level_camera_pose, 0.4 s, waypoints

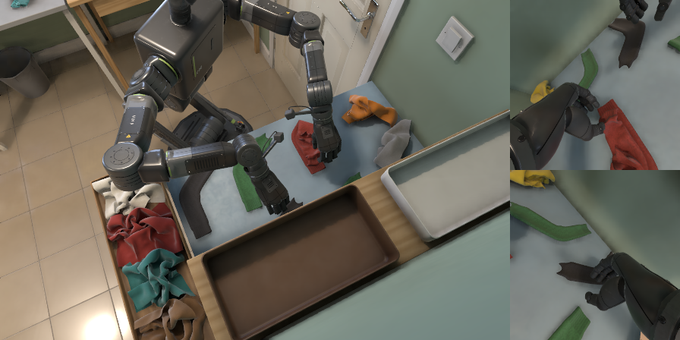R 37 936 308, 0 100 0, 66 0 -75, 30, tips 15 24 124, 21 70 125, 4 69 125, -12 70 122, -27 72 109. L 188 971 481, -2 100 5, -36 -5 93, 32, tips 15 -24 124, 21 -70 126, 4 -71 125, -13 -71 122, -28 -73 110. Base. Camera 1043, -3 92 40, 100 3 0
R509734327500600500566500425030t500500500i500500500m500500500r500500500l500500500 L547743370498600505464495593032t500500500i500500500m500500500r500500500l500500500 B500500500

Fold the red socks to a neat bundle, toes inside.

R507734325500600500566500425030 L547750364498600506459494591032
